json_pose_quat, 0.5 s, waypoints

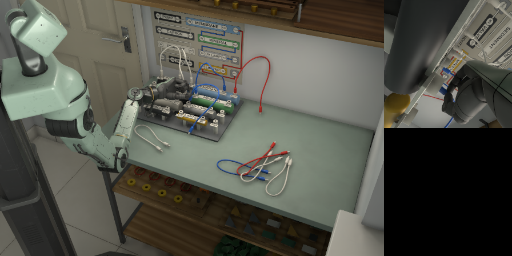R 598 440 131, 84 -54 -6, 54 84 -2, 0, tips 23 51 130, 24 68 132, 8 54 76, -13 52 68. Base. Camera 150 -1047 1249, 21 73 -65, 95 -32 -4
{"arm": {"position": [0.598, 0.440, 0.131], "rotation": [0.655, 0.198, 0.701, -0.201], "gripper": 0.000, "thumb": [0.023, 0.051, 0.130], "index": [0.024, 0.068, 0.132], "middle": [0.008, 0.054, 0.076], "ring": [-0.013, 0.052, 0.068]}, "base": [0.000, 0.000, 0.000]}

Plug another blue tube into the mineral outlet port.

{"arm": {"position": [0.590, 0.442, 0.128], "rotation": [0.616, 0.254, 0.721, -0.192], "thumb": [0.027, 0.075, 0.112], "index": [0.029, 0.044, 0.115], "ring": [-0.013, 0.052, 0.069]}}
